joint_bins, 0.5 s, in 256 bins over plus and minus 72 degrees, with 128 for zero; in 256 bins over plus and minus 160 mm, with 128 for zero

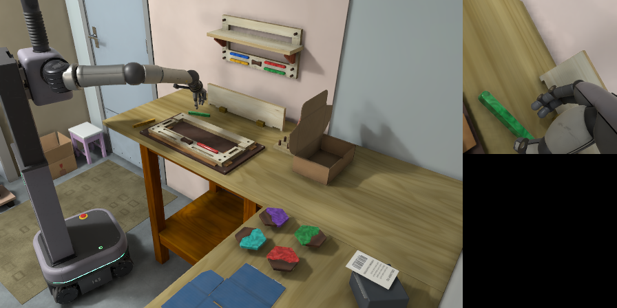R joints 97 35 57 52 -46 -39 -37, 665 -220 946, 0 0 -100, 81 58 -1, 38, tips 13 14 104, 20 65 105, 6 64 105, -8 34 55. Torso joints 825. Base. Camera -202 -1716 1728, 49 69 -53, 82 -58 1

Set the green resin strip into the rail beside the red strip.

126 125 129 123 130 127 126 121 128 128 128 128 128 128 128 128 128 128 128 128 128 128 128 128
